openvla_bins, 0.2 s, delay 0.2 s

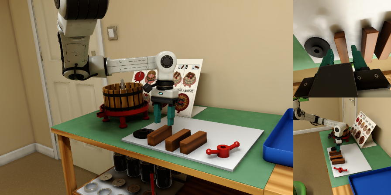R 66 89 939, -2 99 14, 78 10 -62, 48. Base. Camera 391, -7 -97 -24

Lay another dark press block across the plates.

129 138 131 128 128 128 131 128 128 128
